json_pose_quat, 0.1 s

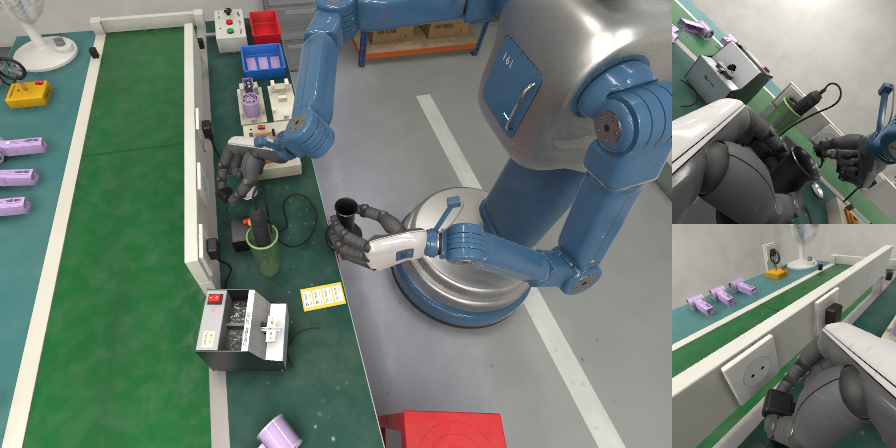R 890 53 103, 55 30 -78, 44 -90 -4, 17, tips 21 39 176, 23 90 178, 9 64 89, -14 61 79, -31 60 72. L 623 192 112, 53 -83 -17, -84 -54 0, 37, tips 21 -38 176, 29 -95 178, 5 -96 178, -18 -96 173, -40 -94 155. Camera 782 687 848, -15 -54 -83, -98 22 3
{"right": {"position": [0.890, 0.053, 0.103], "rotation": [0.092, -0.919, -0.207, -0.322], "gripper": 0.017, "thumb": [0.021, 0.039, 0.176], "index": [0.023, 0.090, 0.178], "middle": [0.009, 0.064, 0.089], "ring": [-0.014, 0.061, 0.079], "little": [-0.031, 0.060, 0.072]}, "left": {"position": [0.623, 0.192, 0.112], "rotation": [0.311, 0.672, -0.367, 0.563], "gripper": 0.037, "thumb": [0.021, -0.038, 0.176], "index": [0.029, -0.095, 0.178], "middle": [0.005, -0.096, 0.178], "ring": [-0.018, -0.096, 0.173], "little": [-0.040, -0.094, 0.155]}}

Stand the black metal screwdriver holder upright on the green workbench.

{"right": {"position": [0.891, 0.060, 0.110], "rotation": [0.096, -0.918, -0.174, -0.343], "gripper": 0.001, "thumb": [0.025, 0.072, 0.165], "index": [0.026, 0.059, 0.166], "ring": [-0.014, 0.062, 0.079]}, "left": {"position": [0.615, 0.139, 0.111], "rotation": [0.314, 0.670, -0.369, 0.562], "gripper": 0.022, "thumb": [0.025, -0.068, 0.167], "index": [0.029, -0.079, 0.173], "middle": [0.006, -0.087, 0.174], "ring": [-0.018, -0.091, 0.172], "little": [-0.039, -0.095, 0.155]}}
